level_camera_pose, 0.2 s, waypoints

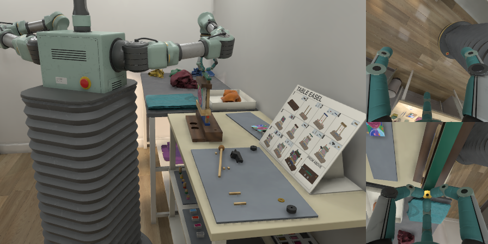R 115 278 1585, 0 100 0, -99 0 12, 15, tips 0 -15 132, 14 8 132, -14 8 132. L -609 290 1610, 0 100 -1, 94 0 -33, 142, tips 0 82 146, 72 -41 146, -72 -41 146. Base. Camera 571, 1 33 94, 100 -2 0
R529570646500600500401500512015t500500500i500500500m500500500 L348572652500600499594500467142t500500500i500500500m500500500 B500500500

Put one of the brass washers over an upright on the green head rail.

R529572646500600500401500512000t500503499i495497497m505497497 Lt500500501i499500500
